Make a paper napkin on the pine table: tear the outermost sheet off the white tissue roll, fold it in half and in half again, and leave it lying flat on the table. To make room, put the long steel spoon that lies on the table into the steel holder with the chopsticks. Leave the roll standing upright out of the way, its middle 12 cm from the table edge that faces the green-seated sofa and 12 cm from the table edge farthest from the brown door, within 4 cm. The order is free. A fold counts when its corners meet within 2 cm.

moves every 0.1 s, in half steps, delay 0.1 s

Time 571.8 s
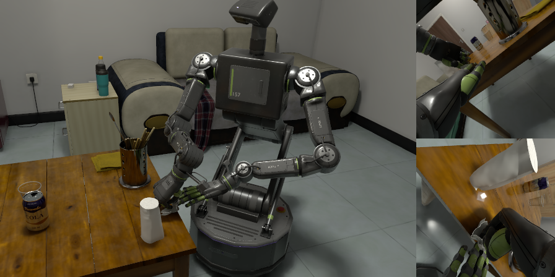C524 R469682503502592540418524448000t521544580i519541622m506544574r490540566l478539560e472638571 L494695519464592487586539532029t555396574i527357597m504346602r483355597l460377585e606641527

R498500501i499503502 L492494495
Ri499507503 L496496498
R501500502i498508504 L497496499
Ri499508503 L497498499
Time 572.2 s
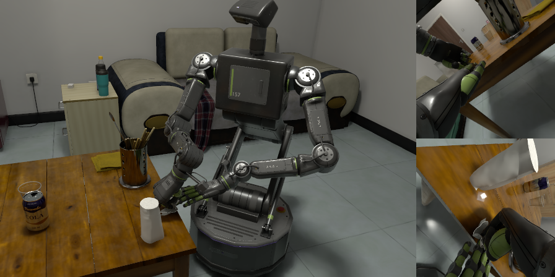C524 R469683503502592540418524448000t521544580i519541622m506544574r490540566l478539560e472638571 L492694518464592487586539532029t555396574i527357597m504346602r483356598l460377585e605640526

Ri498509504 Lr499499500
Ri498510504
Lr499499499
R499504503i498511504
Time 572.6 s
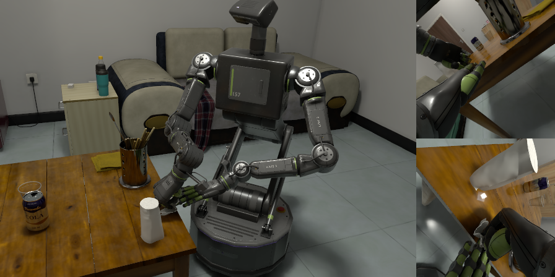C524 R469682503502592540418524448000t521545580i518542622m506544574r490540566l478539560e472638571 L492695518464592487586539532029t555396574i527357597m504346602r482355598l460377585e604640526

Ri498512504
R498504501i498513504 Lr500501500
R498502501i498514504
Lr500501500
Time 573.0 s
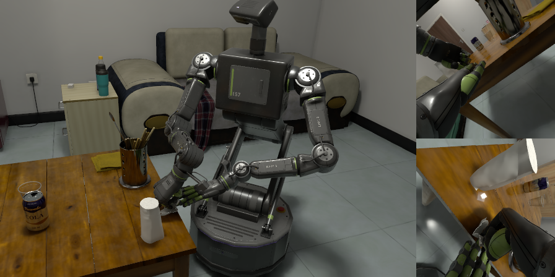C524 R469682503502592540418524448000t521544580i518544623m506544574r490540566l478539560e472638571 L492694518464592487586539532029t555396574i527357597m504346602r482358602l460377585e604640526

R494504499 Lr500496495
R490502495
R488502491i498512503
R489502490i498512503
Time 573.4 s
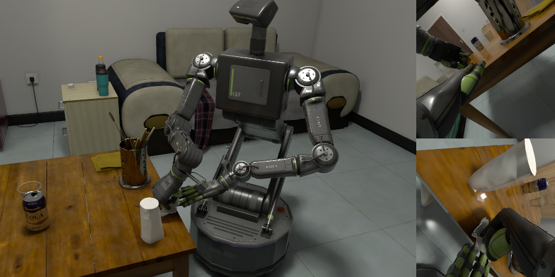C524 R468682502502592540418524448000t521544580i518546624m506544574r490540566l478539560e472637570 L492694518464592487586539532029t555396574i527357597m504346602r483359602l460377585e604640526

R488502489i498513503
R488502489i498513503
R490502492i498513503
R495502496
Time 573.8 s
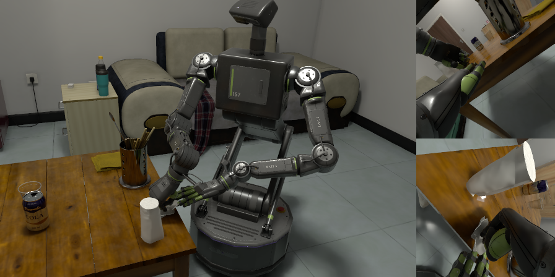C524 R466682499502592540418524448000t521544580i517547624m506544574r490540566l478539560e472635568 L492694518464592487586539532029t555396574i527357597m504346602r483358602l460377585e604640526

R497502499
hold
R498502501
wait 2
L502502499
L503506498
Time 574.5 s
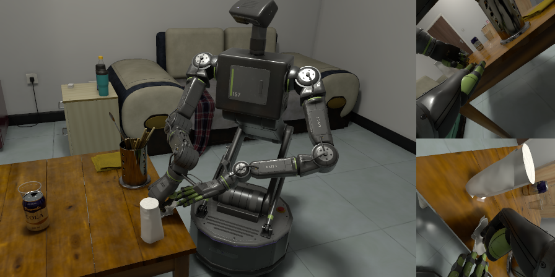C524 R465681499502592540418524448000t521544580i517549625m506544574r490540566l478539560e472634568 L492695518464592487586539532029t555396574i527357597m504346602r483358601l460377585e604640526

L504510500
R499500503 L504510500
R499494503 L503508498
R496488500 L502504499
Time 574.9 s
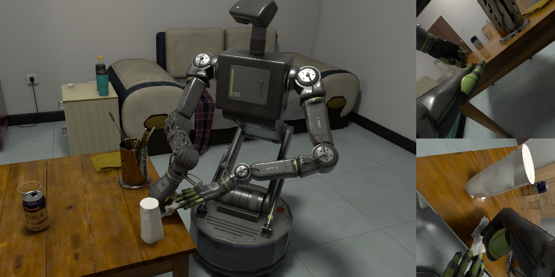C524 R465681499502592540418524448000t521544580i517551625m506544574r490540566l478539560e472634568 L493697517464592487586539532029t555396574i527357597m504346602r483358601l460377585e605641527

R492482495496502498500i499507502 L501502502
R491482489492502495500i500497499 L501498502498502501500
R487492482490504495500i501493498
R487502482491504494500i501494499
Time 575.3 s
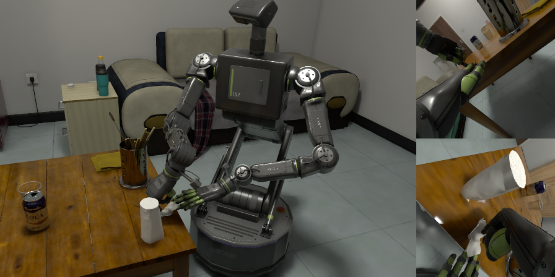C524 R464679497504593536418524448000t521544580i516554626m506544574r490540566l478539560e471633568 L493697517463592487587539531029t555396574i527357597m504346602r483358601l460377585e605641527

R492510491495502496500i501496499
R499510498497500499500
R501510502
R501506502
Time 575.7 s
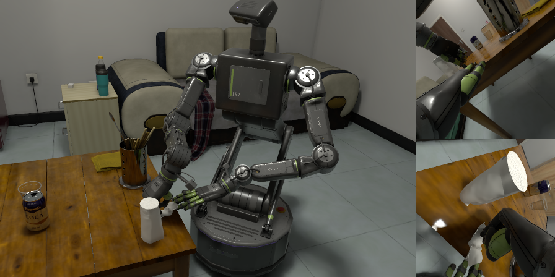C524 R462681494507594533418524449000t521544580i518547624m506544574r490540566l478539560e471633567 L493697517463592487587539531029t555396574i527357597m504346602r483358601l460377585e605641527

hold
R501500502
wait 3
Ri499502500
R501502502
hold
R501502502i499503501
Lr500501500
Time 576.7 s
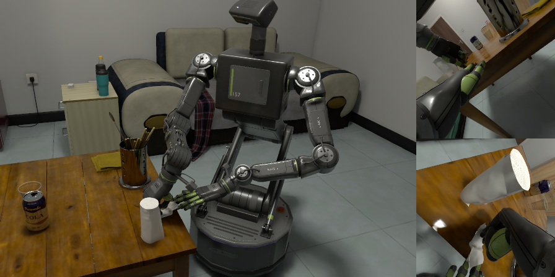C524 R462682494507594533418524449000t521544580i518546624m506544574r490540566l478539560e471633568 L493697517463592486587539531029t555396574i527357597m504346602r483358601l460377585e605641527

R501502502 Lr500497496
Ri499504501
hold
Ri499505501
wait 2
L499498498
Ri499506502 L497498492500502500500
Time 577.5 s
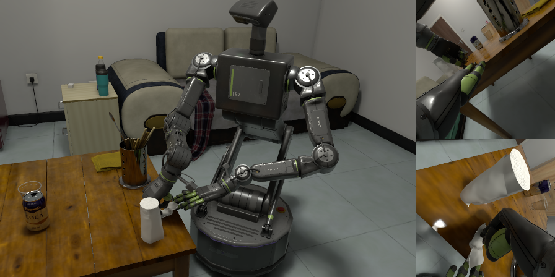C524 R462682494507594533418524449000t521544580i518546624m506544574r490540566l478539560e471633568 L493697517463592486587539531029t555396574i527357597m504346602r483358601l460377585e605641527

L495498489500504500500
Ri498506502 L494498487500506500500
Ri498506502 L494494487500506500500
L498490489500508500500
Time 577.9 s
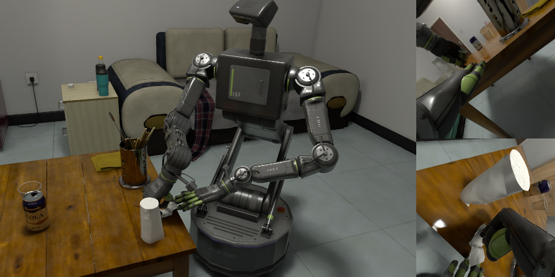C524 R462682494507594533418524449000t521544580i517547624m506544574r490540566l478539560e471633567 L492697515463592487587539529029t555396574i527357597m504346602r483358601l460377585e604639526

Ri498507502 L499486491500508500500
R501502502i499506501 L499486491500508500500
Ri498507502 L496488490500510500500
Ri499505501 L494490487500508500500r500501500
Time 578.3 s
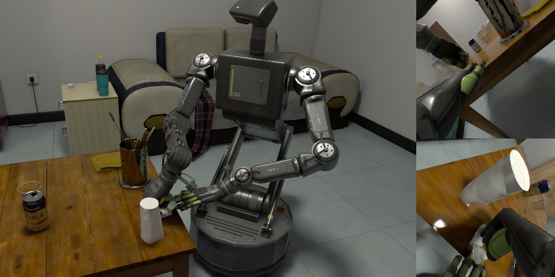C524 R462682494507594533418524449000t521544580i517548624m506544574r490540566l478539560e471633567 L492695513462592490589539523029t555396574i527357597m504346602r483358601l460377585e603634522

Ri499505502 L493492488500508500500r499497496
R499502503 L491494489500506500500
L489496490500504500500
Ri499504501 L489500490500504500500
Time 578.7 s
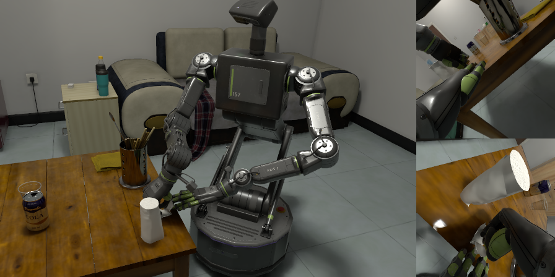C524 R462682494507594533418524449000t521544580i517548624m506544574r490540566l478539560e471633567 L490694510461592492590539518029t555396574i527357597m504346602r483359602l460377585e600629518

Ri499505502 L489502493r500497496
Ri499504501 L491504494
L493504497
Ri499506502 L493502497
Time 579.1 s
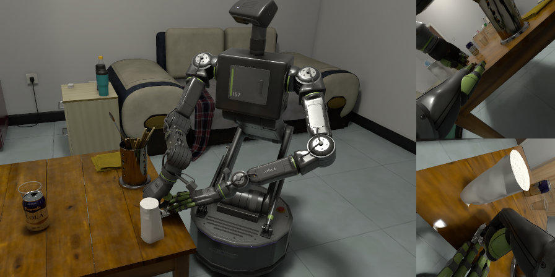C524 R462682494507594533418524449000t521544580i517547624m506544574r490540566l478539560e471633568 L488695508461592493590539517029t555396574i527357597m504346602r483358601l460377585e597628517

Ri498507502
hold
hold
L500500500
L499502498
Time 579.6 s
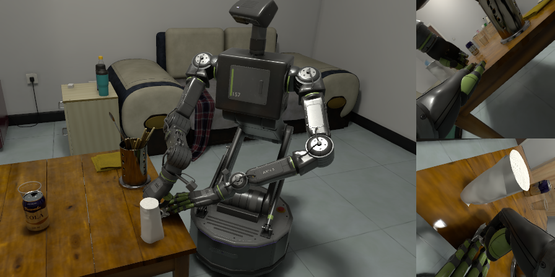C524 R462682494507594533418524448000t521544580i517548624m506544574r490540566l478539560e471633568 L487695507461592493590539517029t555396574i527357597m504346602r483358601l460377585e596628518

L496502498
R498500501 L496504498
R496496500 L496502498
R490490499
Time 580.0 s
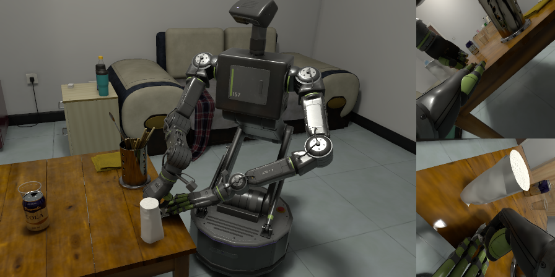C524 R462682494507594533418524449000t521544580i517548625m506544574r490540566l478539560e471633567 L487696507461592493590539517029t555396574i527357597m504346602r483358601l460377585e595629518

R486482497 L497500499
R486474497i500499500 L497502499
R485464498i501496499 L497502499
R484458501i501495499
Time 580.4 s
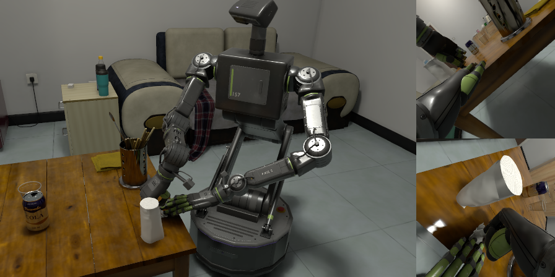C524 R460678494507594533418524449000t521544580i516553626m506544574r490540566l478539560e470631567 L486697506461592493590539517029t555396574i527357597m504346602r483358601l460377585e594629518

R487462501
R491472501 L500498500501500497500
R496484500
L500498500500500500500
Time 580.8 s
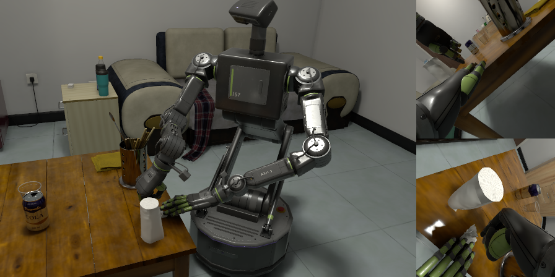C524 R457671493507594533418524449000t521544580i517548625m506544574r490540566l478539560e468629566 L486697506462592493591539517029t555396574i527357597m504346602r483358601l460377585e594628518

L501500502
hold
hold
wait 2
R497504499
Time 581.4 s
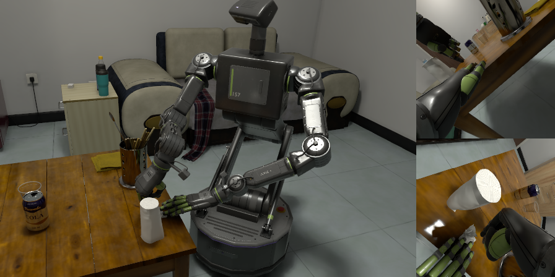C524 R457671493507594533418524449000t521544580i517548625m506544574r490540566l478539560e467629566 L486697506462592493591539517029t555396574i527357597m504346602r483358601l460377585e594628518

R493512497
R490520495
R491524496499498498500
R496526498
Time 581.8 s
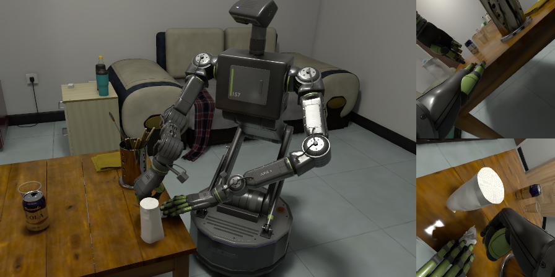C524 R455674492507594533418524449000t521544580i517548625m506544574r490540566l478539560e468628566 L486697506462592493591539517029t555396574i527357597m504346602r483358601l460377585e594628518

R501524502498500501500
R503520505
R503516505
R502510503
